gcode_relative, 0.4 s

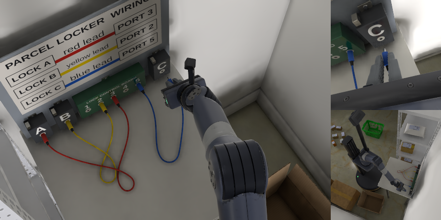R 744 -53 921, 70 12 -71, 13 -99 -4, 11. Camera 114 162 2192, 40 -12 -91, -31 -95 -1

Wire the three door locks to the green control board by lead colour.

G91 G1 X19.7 Y3.4 Z-8.6 A-1.3 B-0.1 C4.1 S0.1
